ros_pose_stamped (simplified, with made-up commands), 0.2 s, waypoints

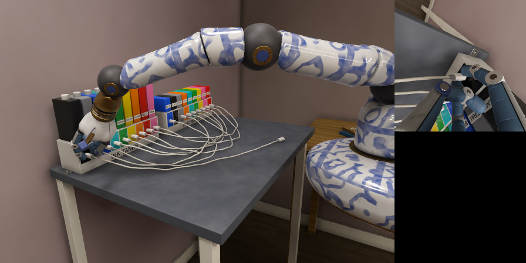R 719 390 57, 57 2 -82, 82 3 57, 22, tips 0 28 101, 14 2 146, -15 1 146. Base. Camera 36 803 352, 57 -76 -31, -81 -59 -4
pose: {position: {x: 0.7190, y: 0.3900, z: 0.0573}, orientation: {x: 0.663, y: 0.688, z: 0.214, w: 0.206}}
gripper: {position: 0.0220}
thumb: {thumb_x: 0.0000, thumb_y: 0.0280, thumb_z: 0.1010}
index: {index_x: 0.0141, index_y: 0.0016, index_z: 0.1458}
middle: {middle_x: -0.0148, middle_y: 0.0011, middle_z: 0.1457}
base: {forward: 0.0000, left: 0.0000, turn_left: 0.000}

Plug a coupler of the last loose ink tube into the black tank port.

pose: {position: {x: 0.7196, y: 0.3899, z: 0.0567}, orientation: {x: 0.662, y: 0.688, z: 0.214, w: 0.206}}
gripper: {position: 0.0313}
thumb: {thumb_x: 0.0000, thumb_y: 0.0275, thumb_z: 0.0995}
index: {index_x: 0.0217, index_y: 0.0071, index_z: 0.1460}
middle: {middle_x: -0.0223, middle_y: 0.0066, middle_z: 0.1458}
